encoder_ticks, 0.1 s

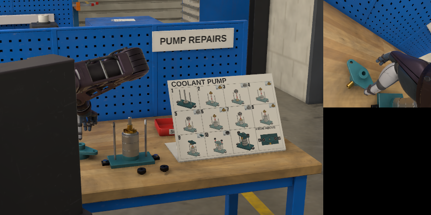R joints 45 97 -74 111 39 -55 96, 369 -507 97, 4 0 -100, 58 -81 2, 75, tips 12 -5 104, 20 83 105, 5 83 105, -8 34 56, -18 33 50. Torso joints 677. Base. Camera -1015 493 712, 67 -68 -30, -71 -70 0
2562,3149,1205,3314,2490,1417,3140,75,12,-5,104,20,83,105,5,83,105,-8,34,56,-18,33,50,677,0,0,2048

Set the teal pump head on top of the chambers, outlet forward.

2560,3116,1216,3282,2508,1427,3070,75,12,-5,105,20,83,105,5,83,105,-8,34,56,-18,33,51,677,0,0,2048
